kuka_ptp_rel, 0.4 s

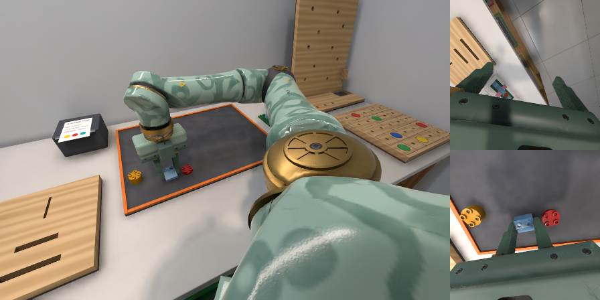R joints 98 83 -73 126 -128 115 47, 451 -372 30, 1 -1 -100, -66 -75 0, 31. L joints 151 29 -100 98 163 -116 106, 511 110 236, 1 0 -100, 0 100 0, 110. Torso joints 112. Base. Head -73 39. Camera 207 -82 389, 23 -74 -64, -96 -29 0

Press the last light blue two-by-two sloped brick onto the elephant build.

R: PTP_REL {A1 6.09, A2 5.00, A3 4.43, A4 -0.77, A5 0.44, A6 11.53, A7 -10.83}
R: GRIP(0.2)
